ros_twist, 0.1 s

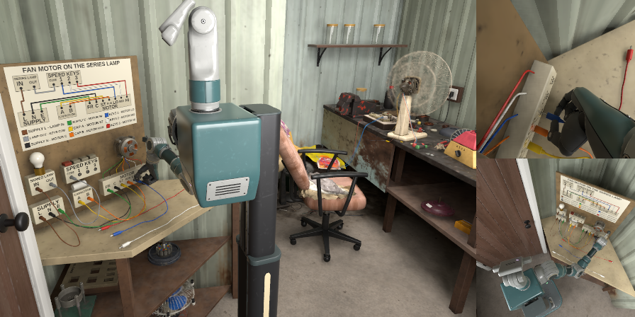R 205 -722 858, 77 3 -63, -57 -42 -71, 2, tips 17 34 106, 18 56 108, 7 45 63, -10 43 57, -22 42 51. Base. Camera 248 788 1520, -31 -88 -35, -94 34 0

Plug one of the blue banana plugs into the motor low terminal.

twist: {linear: {x: 0.007, y: -0.011, z: -0.001}, angular: {x: 0.00, y: 0.00, z: 0.00}}
gripper: {position: 0.000}
thumb: {thumb_x: 0.000, thumb_y: 0.000, thumb_z: 0.000}
index: {index_x: 0.000, index_y: 0.000, index_z: 0.000}
middle: {middle_x: 0.000, middle_y: 0.000, middle_z: 0.000}
ring: {ring_x: 0.000, ring_y: 0.000, ring_z: 0.000}
little: {little_x: 0.000, little_y: 0.000, little_z: 0.000}
cmd_vel: {linear: {x: 0.000, y: 0.000}, angular: {z: 0.00}}
